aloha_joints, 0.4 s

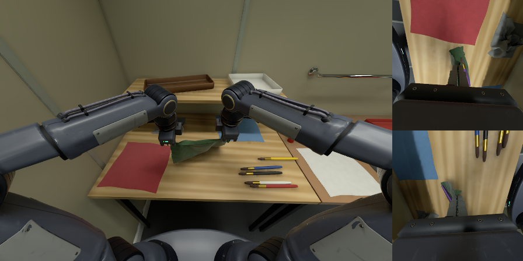R joints -21 11 12 94 -27 76 -53, 431 -114 165, 24 0 -97, -97 0 -24, 2. L joints -22 11 14 96 -28 75 -49, 415 94 161, 24 0 -97, 97 0 24, 2. Torso joints 310. Base. Head 0 42. Camera 55 0 550, 74 0 -67, 0 -100 0
[-0.390, 0.195, 0.241, 1.673, -0.490, 1.314, -0.852, 0.02, -0.360, 0.197, 0.202, 1.632, -0.478, 1.319, -0.933, 0.02, 0.310, 0.000, 0.000, 0.000, -0.001, 0.735]

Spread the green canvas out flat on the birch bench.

[-0.396, 0.137, 0.249, 1.826, -0.473, 1.250, -0.798, 0.03, -0.367, 0.125, 0.211, 1.802, -0.469, 1.246, -0.876, 0.03, 0.310, 0.000, 0.000, 0.000, -0.001, 0.736]
